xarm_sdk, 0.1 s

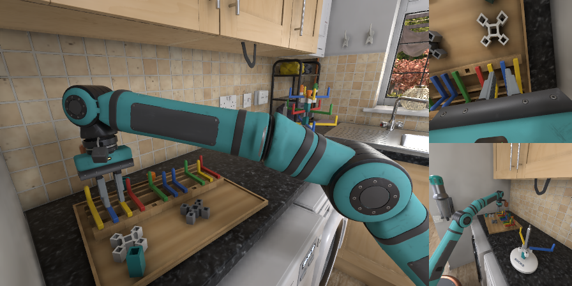R 621 727 85, -9 -2 -100, -23 97 0, 22. Base. Camera 132 698 363, 85 -43 -31, -46 -89 -2
arm.set_servo_cartesian([620.6, 726.6, 85.0, -179.9, -5.5, -166.9])
arm.set_gripper_position(168)
base.move(0.0, 0.0, 0.0)

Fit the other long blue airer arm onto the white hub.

arm.set_servo_cartesian([617.6, 734.3, 53.0, -180.1, -5.8, -166.9])
base.move(0.0, 0.1, 0.0)
